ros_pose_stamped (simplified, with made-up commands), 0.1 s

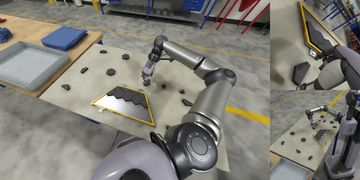R 414 -223 41, 0 0 -100, -52 85 0, 45, tips 12 0 104, 12 79 106, 5 37 62, -8 34 55. Base. Head -21 58. Camera 115 -27 473, 50 -19 -85, -36 -93 0
pose: {position: {x: 0.4135, y: -0.2232, z: 0.0410}, orientation: {x: -0.272, y: 0.962, z: 0.000, w: 0.002}}
gripper: {position: 0.0453}
thumb: {thumb_x: 0.0123, thumb_y: -0.0001, thumb_z: 0.1044}
index: {index_x: 0.0122, index_y: 0.0788, index_z: 0.1055}
middle: {middle_x: 0.0054, middle_y: 0.0369, middle_z: 0.0619}
ring: {ring_x: -0.0084, ring_y: 0.0340, ring_z: 0.0552}
base: {forward: 0.0000, left: 0.0000, turn_left: 0.000}
head: {pan: -0.363, tilt: 1.011}

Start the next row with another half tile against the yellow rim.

pose: {position: {x: 0.4134, y: -0.2228, z: 0.0354}, orientation: {x: -0.273, y: 0.962, z: 0.001, w: 0.001}}
gripper: {position: 0.0452}
thumb: {thumb_x: 0.0124, thumb_y: -0.0002, thumb_z: 0.1044}
index: {index_x: 0.0122, index_y: 0.0789, index_z: 0.1055}
middle: {middle_x: 0.0054, middle_y: 0.0369, middle_z: 0.0620}
ring: {ring_x: -0.0084, ring_y: 0.0342, ring_z: 0.0550}
base: {forward: 0.0001, left: 0.0000, turn_left: 0.000}
head: {pan: -0.362, tilt: 1.009}
